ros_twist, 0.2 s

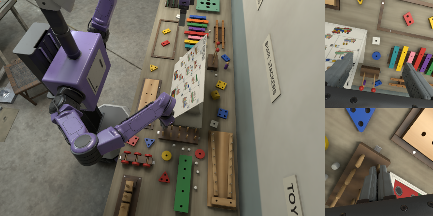R 508 -196 60, 0 0 -100, -69 72 0, 7. L 530 320 303, 0 0 -100, 0 100 0, 94. Base. Camera 551 -605 950, -6 49 -87, 99 14 1

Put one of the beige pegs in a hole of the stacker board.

right_twist: {linear: {x: 0.000, y: 0.002, z: 0.045}, angular: {x: 0.00, y: 0.00, z: 0.02}}
right_gripper: {position: 0.000}
left_twist: {linear: {x: 0.000, y: 0.000, z: 0.000}, angular: {x: 0.00, y: 0.00, z: 0.00}}
left_gripper: {position: 0.094}
cmd_vel: {linear: {x: 0.000, y: 0.000}, angular: {z: 0.00}}
